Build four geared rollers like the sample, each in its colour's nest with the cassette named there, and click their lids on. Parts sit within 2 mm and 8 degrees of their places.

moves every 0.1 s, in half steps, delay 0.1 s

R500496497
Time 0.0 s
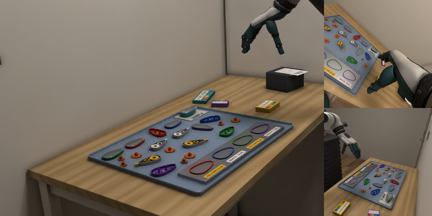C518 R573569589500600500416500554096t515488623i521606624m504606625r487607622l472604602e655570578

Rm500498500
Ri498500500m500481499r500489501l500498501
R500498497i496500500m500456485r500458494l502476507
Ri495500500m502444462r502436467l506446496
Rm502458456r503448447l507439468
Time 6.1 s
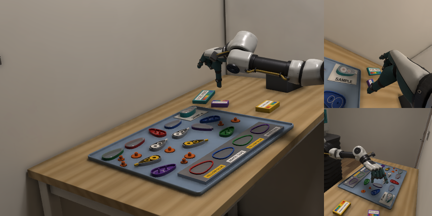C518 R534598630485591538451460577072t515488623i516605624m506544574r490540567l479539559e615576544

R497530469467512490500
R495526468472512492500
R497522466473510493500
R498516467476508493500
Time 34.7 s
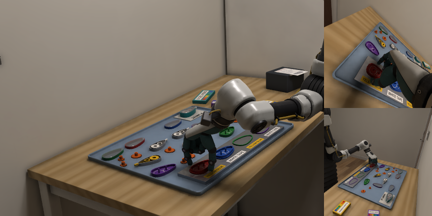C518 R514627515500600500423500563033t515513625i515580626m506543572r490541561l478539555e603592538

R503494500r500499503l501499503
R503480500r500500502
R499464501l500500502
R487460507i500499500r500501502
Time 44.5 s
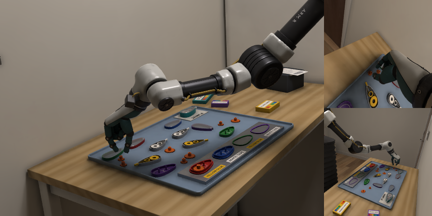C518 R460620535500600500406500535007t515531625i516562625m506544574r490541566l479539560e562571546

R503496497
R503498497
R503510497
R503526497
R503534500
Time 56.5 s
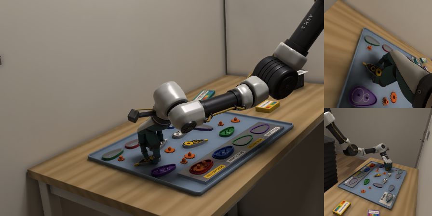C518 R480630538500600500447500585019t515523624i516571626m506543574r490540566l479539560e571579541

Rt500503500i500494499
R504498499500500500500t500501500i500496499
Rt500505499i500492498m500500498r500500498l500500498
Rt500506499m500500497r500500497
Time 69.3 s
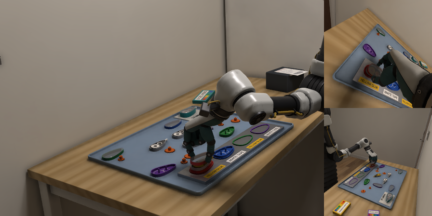C518 R514621515500600500424500565022t515521625i515571626m506544564r490542557l478541552e601591537

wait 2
R501498499
R500502500
R500504500
R503504500
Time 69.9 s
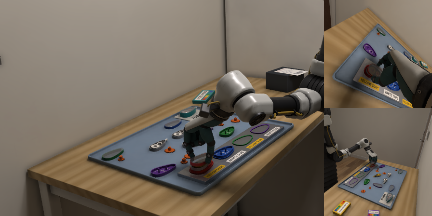C518 R514622515500600500424500565022t515521625i515571626m506544564r490542557l478541552e601591538

R503504500
R501506499
R501506499
R501504499
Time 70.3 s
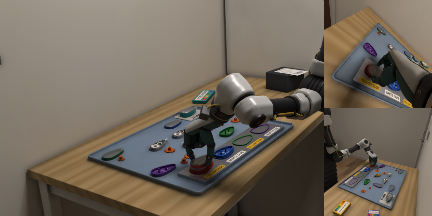C518 R514624515500600500424500565022t515521625i515571626m506544564r490542557l478541552e602591538

hold
hold
hold
Rt500505499i501496499
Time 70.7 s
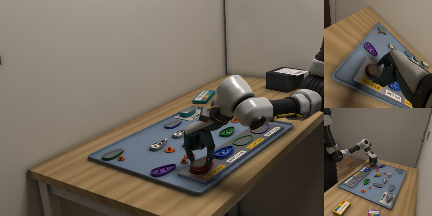C518 R514624515500600500424500565022t515521625i515571626m506544564r490542557l478541552e602591538

Rt500499500i500499500
Rt500498500i500502500
Rt500496500i500504500
Rt500492500i500510500m500500503r500500502l500500502
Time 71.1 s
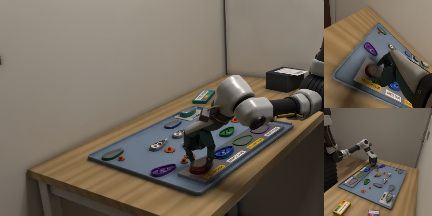C518 R514624515500600500424500565024t515519625i515573626m506544564r490542557l478541552e602591538

Rt500494500i500508500m500499506l500499504
Ri500504500m500499507r500498506
Rm500500506l501498504
R501490499t500501500m500500504r500499505
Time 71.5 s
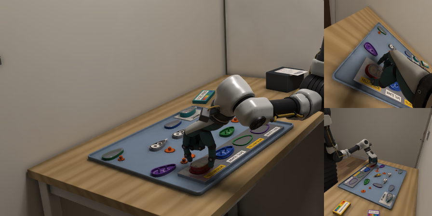C518 R514624515500600500424500565034t515513625i515581626m506543570r490541562l478540556e602591538

R501478499r500500502l501499503
R493474507m500500502r500500502
R479480521
R472490529
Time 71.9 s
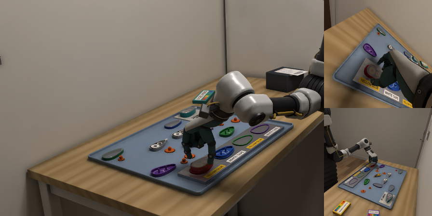C518 R513621516500600500424500565033t515514625i515580626m506543574r490540565l479539559e599591540

R473498527
R482502519
R493502507
R500504500
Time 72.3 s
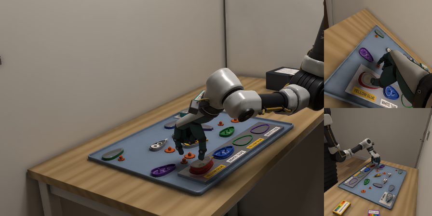C518 R508621521500600500424500565033t515514625i515580626m506543574r490540566l479539559e596590544

R503508497
R503510500
R503512500
R503516500
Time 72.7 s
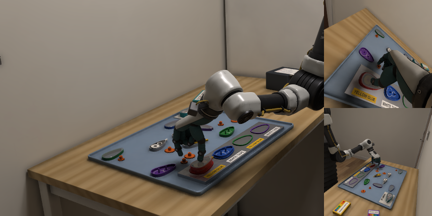C518 R508622521500600500424500565033t515514625i515580626m506543574r490540566l479539559e596590544

R503520500
R503522500t501500500
hold
hold
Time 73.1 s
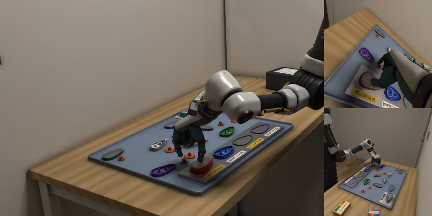C518 R507623521500600499424501565034t514513624i515580626m506543574r490540566l479539559e595590544

hold
R504502499
R504488501t501506501i500494500
R496478513t500512501i500487500
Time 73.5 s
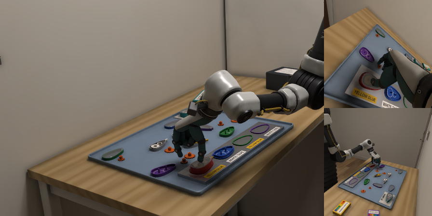C518 R508623521501600499424502565033t515514624i515580626m506543574r490540566l479539559e595590545

R489472528t500512500i501487500
R481474551t500512500i501488500
R474480570t500505499
R468488584t500504500
